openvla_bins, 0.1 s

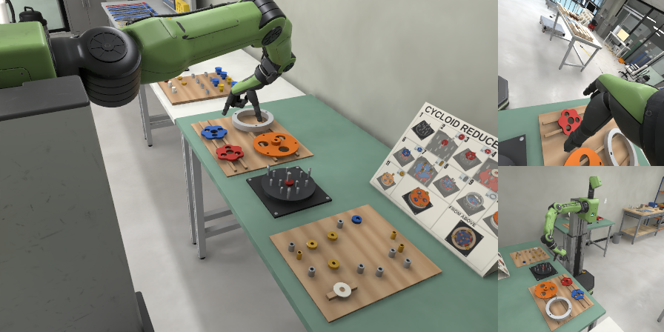R -23 -161 1179, -5 83 55, -95 -20 22, 72, tips 15 -12 123, 15 106 124, 6 43 74, -10 41 66. Base. Camera 1570, 2 -83 -56

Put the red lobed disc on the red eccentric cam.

127 128 129 127 128 127 190 128 128 128 128 128 128 128 128 128 128 128 128 130 128 131
